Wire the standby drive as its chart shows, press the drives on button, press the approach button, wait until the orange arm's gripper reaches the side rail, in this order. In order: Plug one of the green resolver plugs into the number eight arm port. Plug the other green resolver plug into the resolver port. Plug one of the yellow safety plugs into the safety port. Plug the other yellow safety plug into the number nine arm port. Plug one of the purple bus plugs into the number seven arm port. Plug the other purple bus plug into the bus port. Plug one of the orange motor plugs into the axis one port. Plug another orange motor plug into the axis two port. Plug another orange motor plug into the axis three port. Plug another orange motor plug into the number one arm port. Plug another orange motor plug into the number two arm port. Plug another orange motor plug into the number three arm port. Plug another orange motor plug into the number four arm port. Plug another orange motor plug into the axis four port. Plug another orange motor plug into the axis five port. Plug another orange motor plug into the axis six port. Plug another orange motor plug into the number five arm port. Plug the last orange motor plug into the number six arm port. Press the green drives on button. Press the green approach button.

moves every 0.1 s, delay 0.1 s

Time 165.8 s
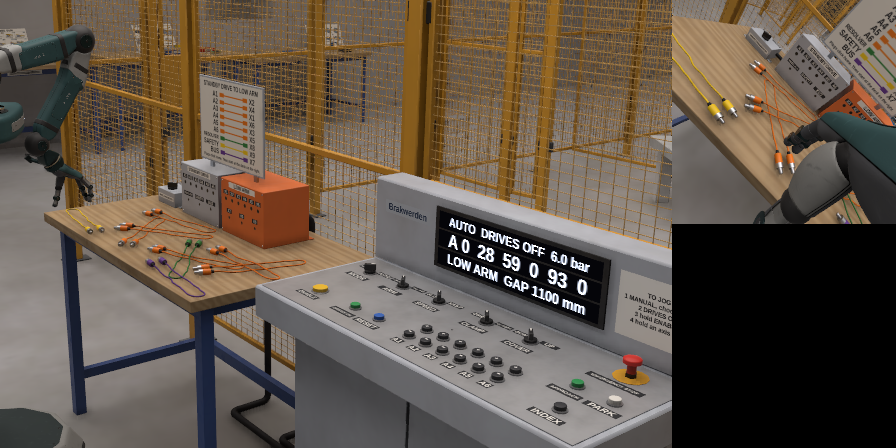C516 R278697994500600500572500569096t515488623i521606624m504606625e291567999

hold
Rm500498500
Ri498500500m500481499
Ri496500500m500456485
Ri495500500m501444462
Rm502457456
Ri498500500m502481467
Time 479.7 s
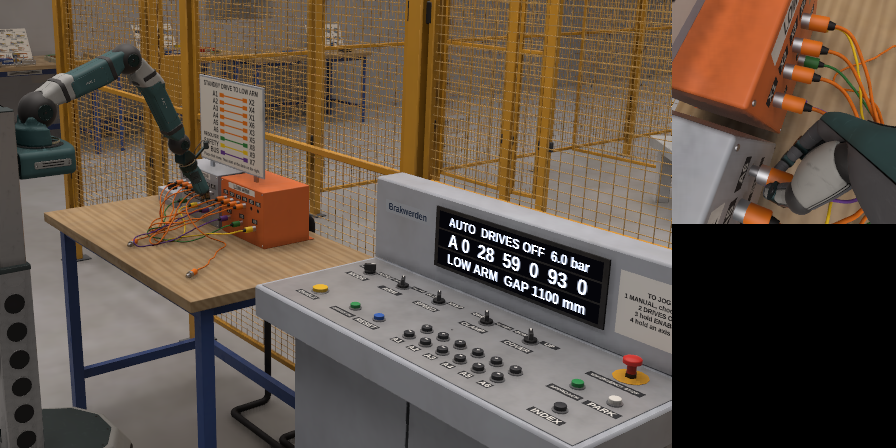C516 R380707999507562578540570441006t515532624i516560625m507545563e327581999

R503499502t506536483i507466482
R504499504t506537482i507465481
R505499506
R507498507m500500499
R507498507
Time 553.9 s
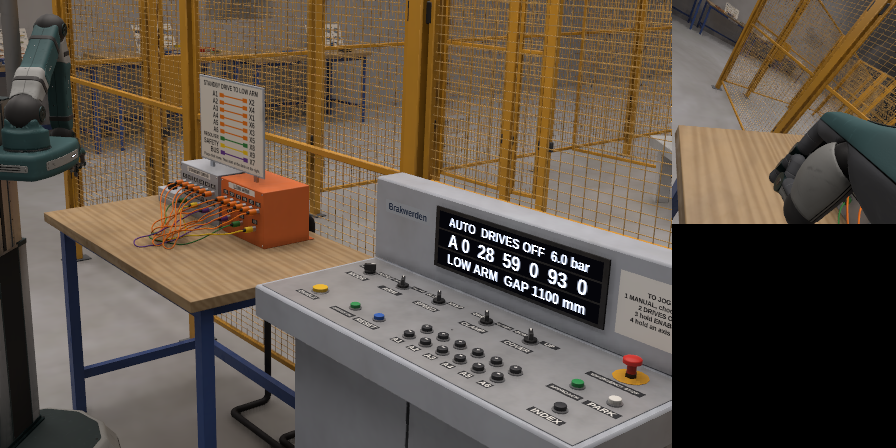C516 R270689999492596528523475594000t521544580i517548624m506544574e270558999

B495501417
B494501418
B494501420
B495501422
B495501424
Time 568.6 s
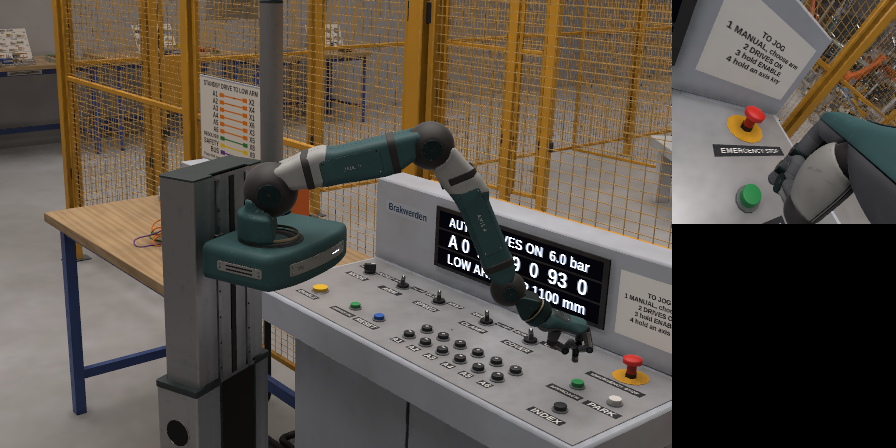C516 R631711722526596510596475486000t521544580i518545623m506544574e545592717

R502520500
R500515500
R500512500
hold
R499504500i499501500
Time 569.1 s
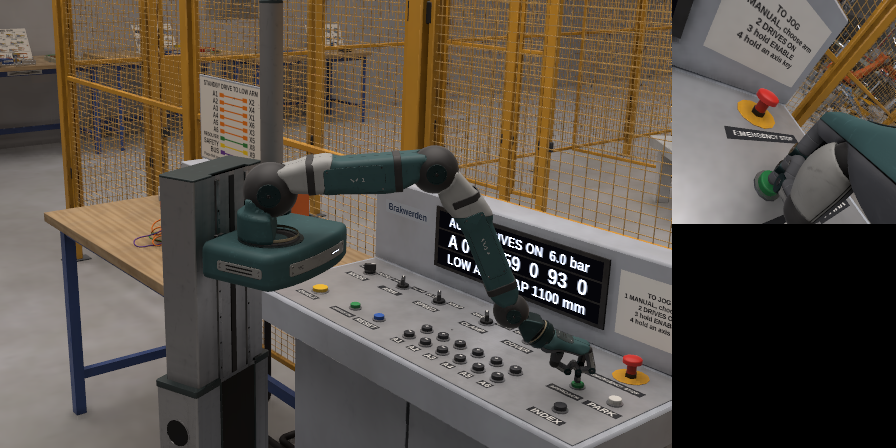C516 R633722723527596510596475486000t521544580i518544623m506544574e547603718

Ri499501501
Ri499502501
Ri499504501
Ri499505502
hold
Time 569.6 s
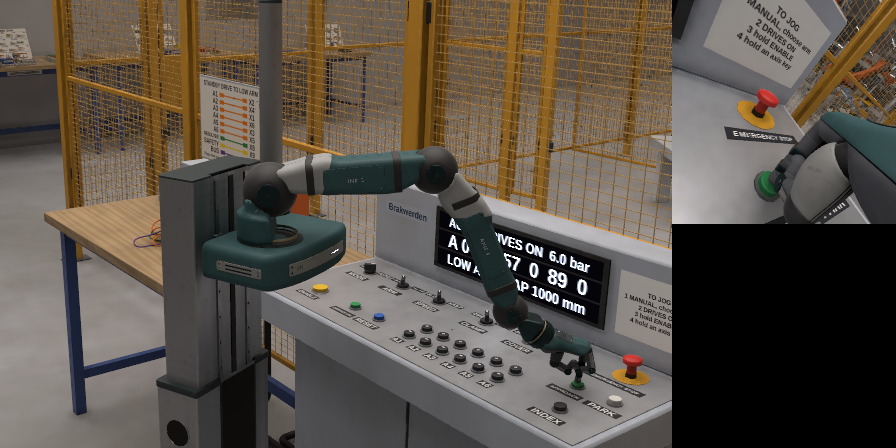C516 R633722723527596510596474486000t521544580i518545624m506544574e547603718

Ri499505502
R500502499
R499483501
R496459503502501501500i499504501
R484449510507504502500i500501500
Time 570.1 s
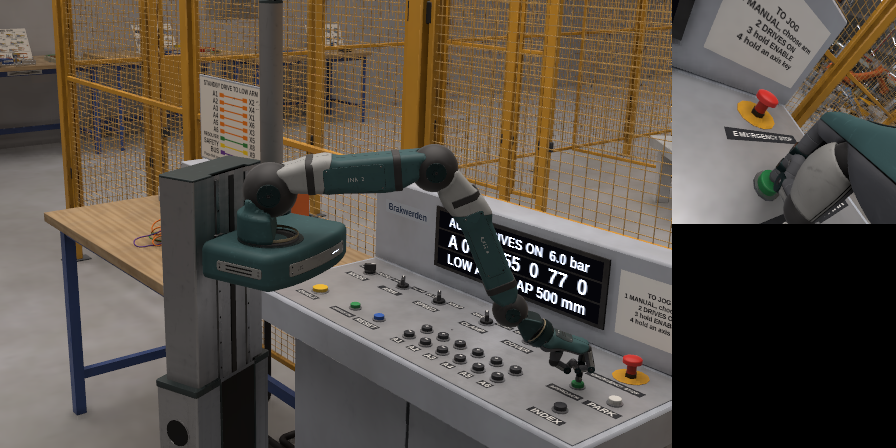C516 R633719723527596511596475486000t521544580i517550625m506544574e547600718

R472452518511506502500i500498499
R465459523514508503500
R462464526516509504500i500502501
R460466527516509504500i500502501
R459466528516508505500
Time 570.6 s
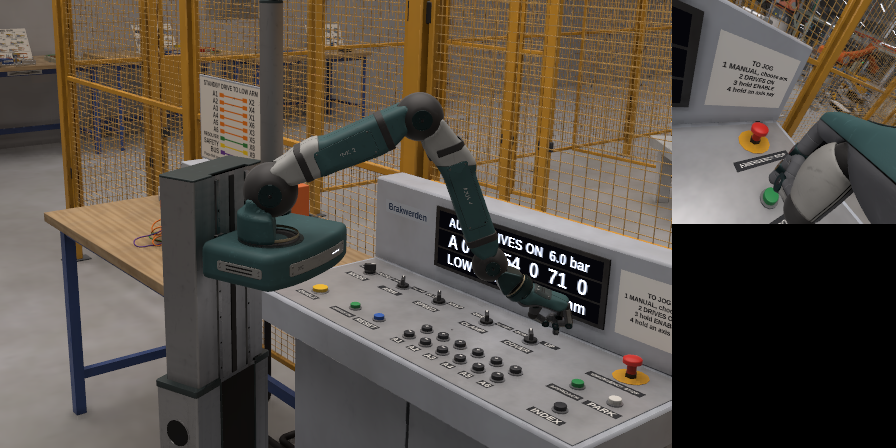C516 R618695733525593527594483470000t521544580i517546624m506544574e537574721

R460466528516508505500
R460467529516508505500
R460467529516508506500
R459466529515508506500
R459466529515507506500
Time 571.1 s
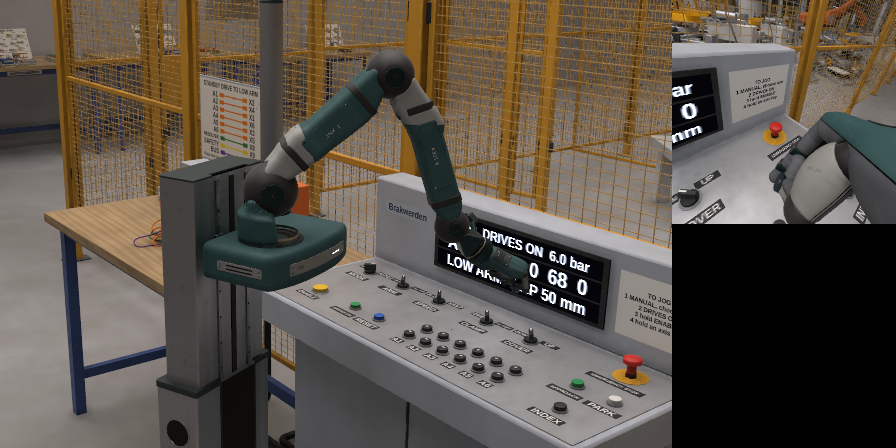C516 R597677748525583549588502453000t521544580i518548625m506544574e521554727

R461468528514506506500
R474480519509504505500
R490493509
hold
R500500503
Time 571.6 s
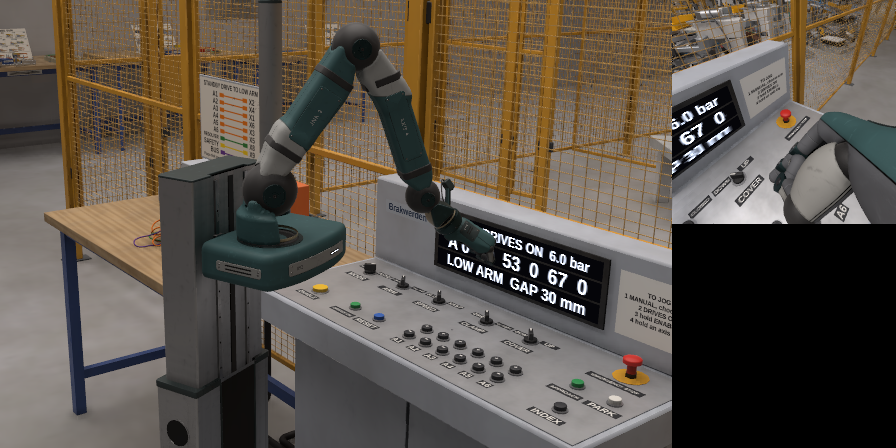C516 R581664758524575562583518447000t521544580i518548625m506544574e506542729

R499499502
hold
R500499501
R500499502
hold
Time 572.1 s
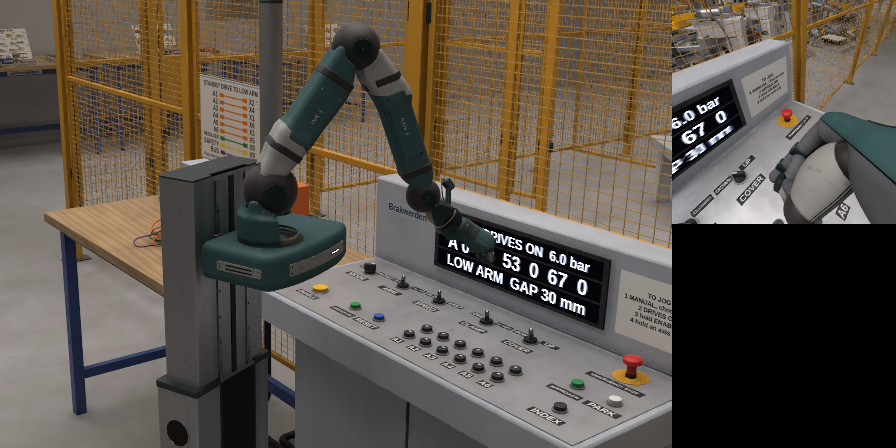C516 R581664759523575562583519447000t521544580i518548625m506544574e506542729

hold
hold
hold
hold
hold
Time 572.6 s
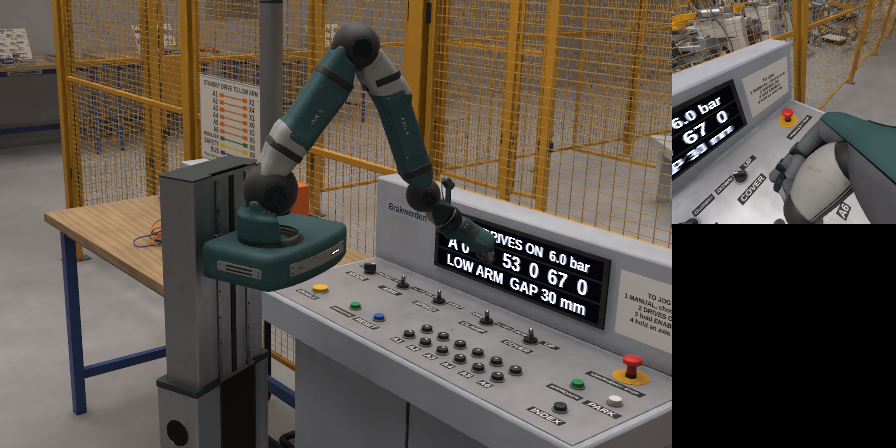C516 R581663759523575563583519447000t521544580i518548625m506544574e506542729

hold
hold
hold
hold
hold
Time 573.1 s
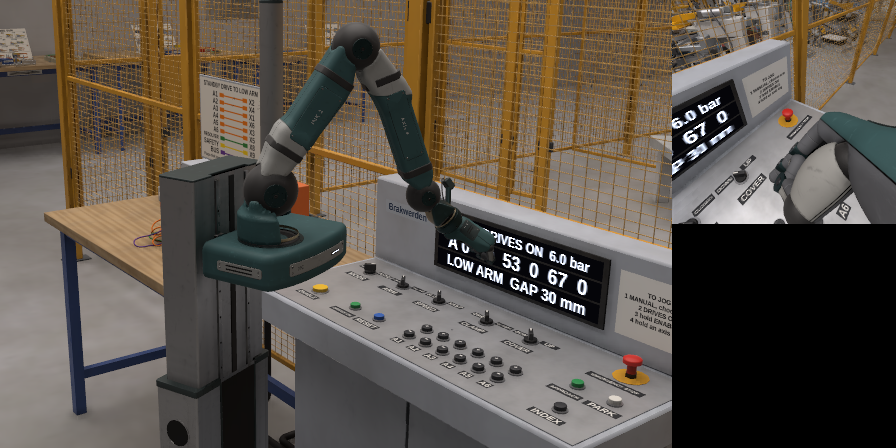C516 R581663759523575563583519447000t521544580i518548625m506544574e506542729

hold
hold
hold
hold
hold
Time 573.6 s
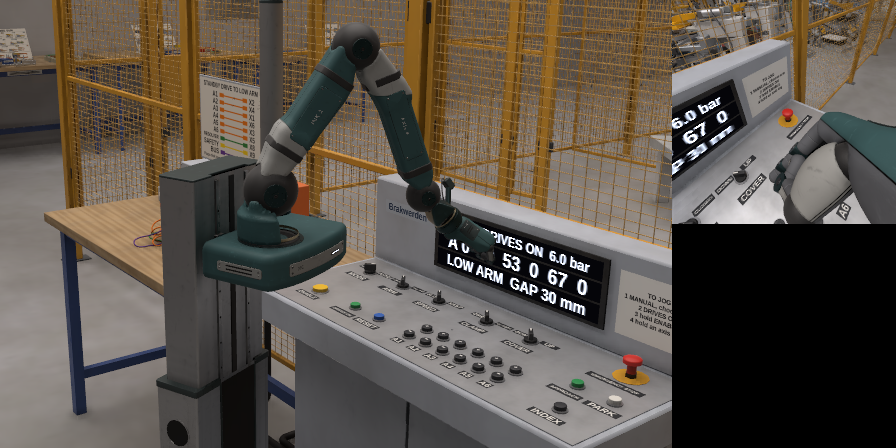C516 R581663759523575563583519447000t521544580i518548625m506544574e506542729

hold
hold
hold
Rt499500505i499506501m500500502
Rt498495525i499523504m499502517
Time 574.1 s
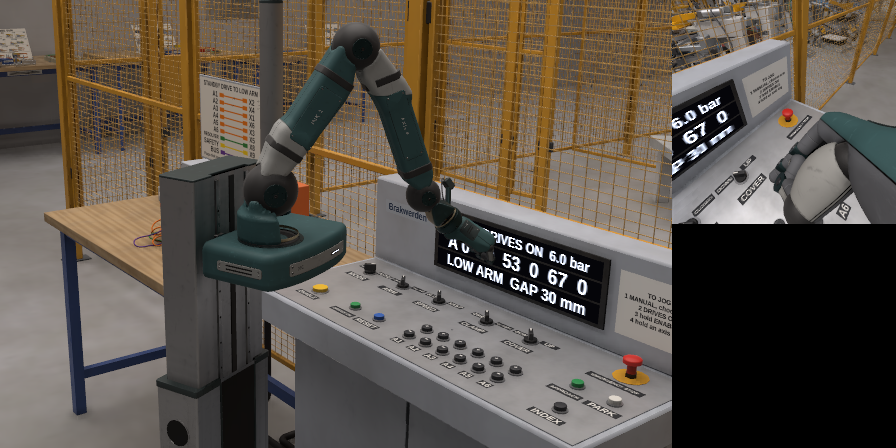C516 R581663759523575563583519447000t521544580i518548625m506544574e506542729

Rt496473542i501543503m498521540
Rt495449537i502550498m498544545
Rt496451520i505537495m499554533
Rt498467503i504519496m500544513
Rt499486498m500524502
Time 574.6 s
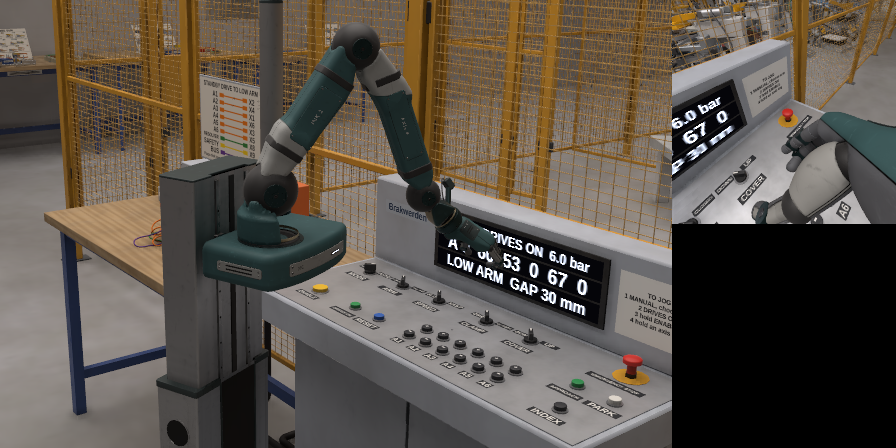C516 R581663759523575563583519447073t516502625i519599626m504581623e506542729

Rt500494499m500511500
Rt500497499
Rm500502500
hold
hold
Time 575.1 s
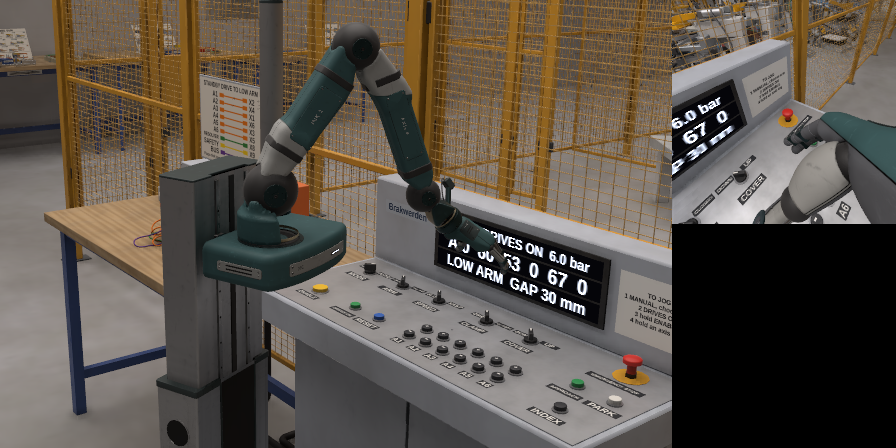C516 R581663759523575563583519447096t515488623i521606624m504606626e506542729

hold
hold
hold
hold
hold
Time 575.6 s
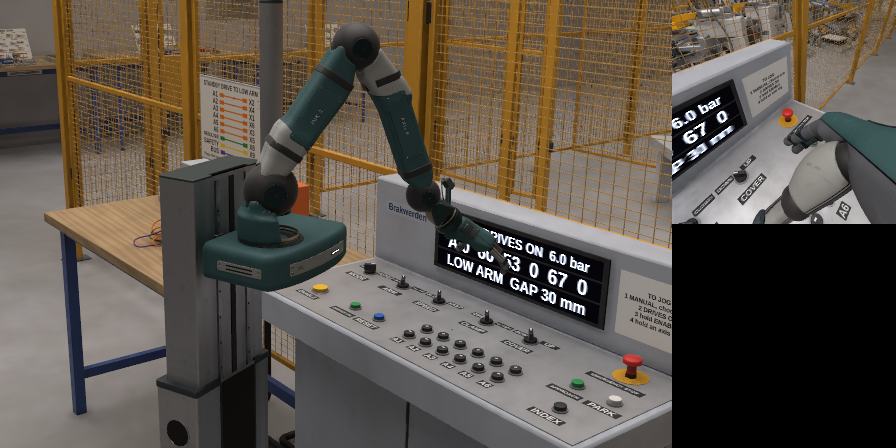C516 R581663759523575563583519447096t515488623i521606624m504607626e506542729

hold
hold
hold
hold
hold
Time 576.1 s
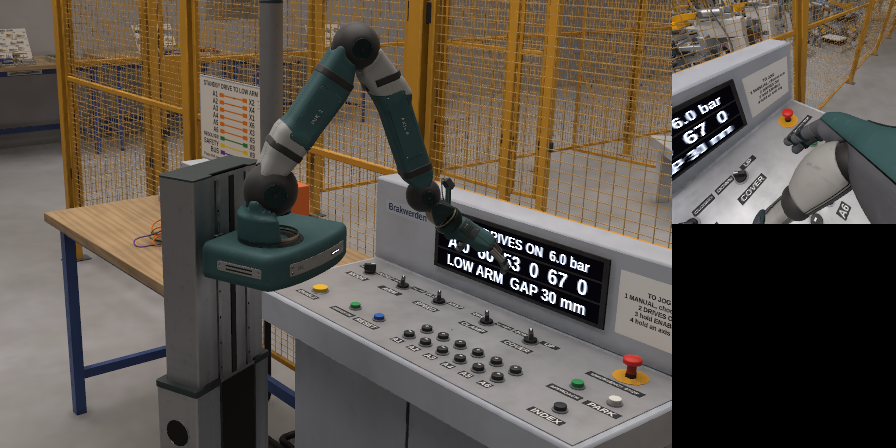C516 R581663759523575563583519447096t515488623i521606624m504607626e506542729

done
